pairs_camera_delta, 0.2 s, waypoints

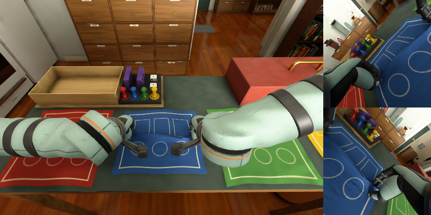R 96 91 434, 0 66 75, 4 -75 66, 18, tips 13 24 105, 18 55 105, 4 55 105. L -96 89 443, 0 64 77, -4 77 -64, 0, tips 14 -42 101, 17 -51 105, 4 -49 104. Base. Head 0 28. Camera 402, 0 -67 -75

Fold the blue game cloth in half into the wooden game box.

R: position x=-1 y=-2 z=+2 rotation rx=+0.8 ry=+0.1 rz=-0.1 grip=+34 thumb thumb_x=+0 thumb_y=-19 thumb_z=+0 index index_x=+0 index_y=+17 index_z=+0 middle middle_x=+0 middle_y=+18 middle_z=+0 | L: position x=+0 y=+4 z=+2 rotation rx=-0.7 ry=-0.1 rz=+0.1 thumb thumb_x=+3 thumb_y=-20 thumb_z=-12 index index_x=-1 index_y=+21 index_z=-9 middle middle_x=+0 middle_y=+7 middle_z=-3 | base forward=+0 left=+0 turn_left=+0.0
